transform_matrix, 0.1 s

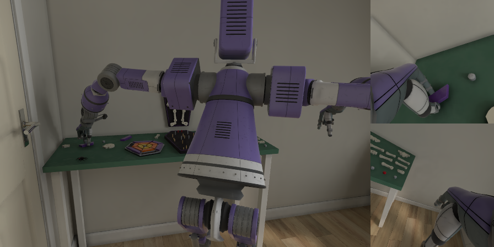R 360 -405 161, 0 0 -100, 98 17 0, 72, tips 15 -12 123, 15 106 124, 6 44 74, -10 40 66. L 208 792 19, 0 0 -100, -47 -88 0, 8, tips 15 -30 124, 15 -64 125, 6 -44 72, -10 -40 63. Base. Camera -877 -96 469, 93 27 -25, 29 -96 1
right matrix: -0.175 0.985 0.001 0.360 0.985 0.175 -0.001 -0.405 -0.001 0.001 -1.000 0.161; gripper: 0.072; thumb: 0.015 -0.012 0.123; index: 0.015 0.106 0.124; middle: 0.006 0.044 0.074; ring: -0.010 0.040 0.066
left matrix: 0.880 -0.474 0.000 0.208 -0.474 -0.880 0.002 0.792 -0.002 -0.002 -1.000 0.019; gripper: 0.008; thumb: 0.015 -0.030 0.124; index: 0.015 -0.064 0.125; middle: 0.006 -0.044 0.072; ring: -0.010 -0.040 0.063
base: 0.000 0.000 0.000

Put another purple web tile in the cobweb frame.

right matrix: -0.175 0.985 0.002 0.360 0.985 0.175 0.000 -0.406 -0.001 0.002 -1.000 0.161; middle: 0.006 0.043 0.075
left matrix: 0.876 -0.481 0.000 0.208 -0.481 -0.876 0.002 0.792 -0.001 -0.002 -1.000 0.036; gripper: 0.000; thumb: 0.016 -0.044 0.120; index: 0.017 -0.051 0.121; middle: 0.006 -0.044 0.069; ring: -0.010 -0.040 0.060
